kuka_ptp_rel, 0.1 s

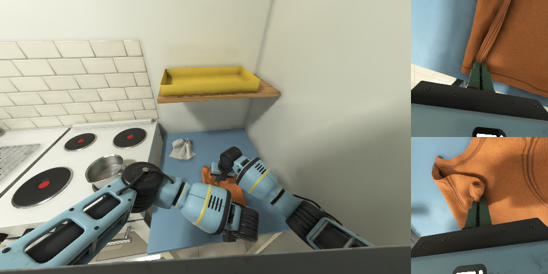R joints 46 13 -45 77 39 -83 42, 503 -83 820, 13 22 -97, -5 -97 -23, 4. L joints 76 -12 -115 87 60 -93 112, 287 -59 820, 25 32 -91, 8 -95 -31, 2. Torso joints 514. Base. Head -3 40. Camera 101 -4 1449, 76 -4 -64, -5 -100 0

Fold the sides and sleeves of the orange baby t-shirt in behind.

R: PTP_REL {A1 -0.06, A2 -0.35, A3 -0.19, A4 0.03, A5 -0.28, A6 -0.02, A7 0.36}
R: GRIP(0.6)
L: PTP_REL {A1 0.06, A2 0.44, A3 -0.05, A4 0.69, A5 -0.12, A6 -0.09, A7 0.26}
L: GRIP(0.0)
